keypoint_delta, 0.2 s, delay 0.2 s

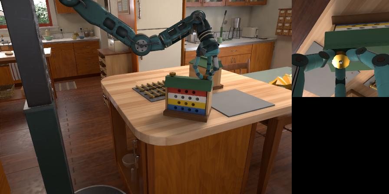R 260 261 898, 0 100 0, -52 0 85, 22, tips 0 -19 151, 17 10 151, -17 10 151. Base. Camera 1377, -1 37 93, 100 3 0

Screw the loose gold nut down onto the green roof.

R499499500491500510511501488t500519490i477486485m524485484 B500500500
